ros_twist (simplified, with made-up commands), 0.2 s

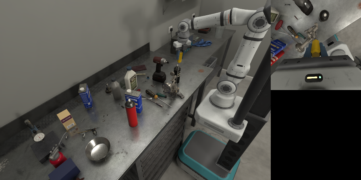R 401 39 310, 4 1 -100, -52 -85 -3, 25. Base. Camera -59 950 853, 56 -53 -64, -74 -67 -10

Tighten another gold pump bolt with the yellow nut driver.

twist: {linear: {x: 0.000, y: 0.000, z: 0.000}, angular: {x: 0.00, y: 0.00, z: 0.00}}
gripper: {position: 0.015}
cmd_vel: {linear: {x: 0.000, y: 0.000}, angular: {z: 0.00}}
